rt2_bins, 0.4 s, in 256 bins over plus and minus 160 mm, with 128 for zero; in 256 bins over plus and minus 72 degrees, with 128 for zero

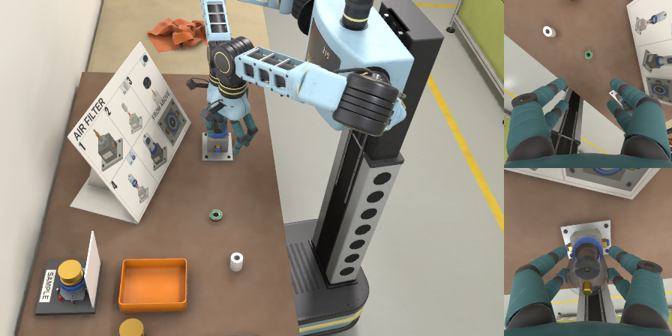R 354 -96 115, 0 0 -100, -30 -95 0, 56, tips 19 -36 131, 19 36 131, -19 36 131, -19 -36 131. L 388 153 277, 0 0 -100, 57 -82 0, 60, tips 19 38 131, 19 -38 131, -19 -38 131, -19 38 131. Base. Camera 629 1024 1109, -23 -66 -72, -96 25 8

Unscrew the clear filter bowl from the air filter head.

0 128 127 128 129 128 39 127 128 128 128 128 128 128 128 128 128 128 128 128 128 128 128 128 128 128 118 128 128 128 128 128 128 128 128 128 128 128 128 128 128 128
